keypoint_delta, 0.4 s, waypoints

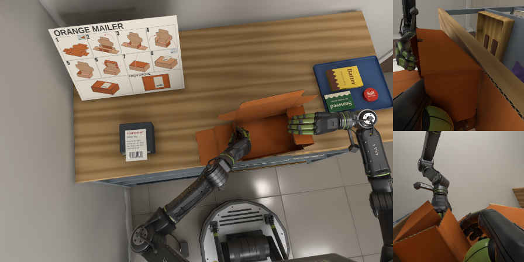R 369 933 247, -74 64 18, -66 -67 -34, 83, tips 14 -10 123, 20 89 125, 4 87 125, -12 88 122, -26 86 110. L 162 992 233, -7 57 82, -99 4 -12, 0, tips 16 -39 124, 25 -51 126, 5 -51 125, -13 -54 120, -28 -48 109. Base. Camera 1026, 1 97 24, 100 -1 0

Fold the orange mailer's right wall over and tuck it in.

R519508514452473470497469483t501514503i501492500m500497500r500496500l499501499 L499513498499495504499495504t502473488i495515493m500506497r500500500l501501500 B500500500
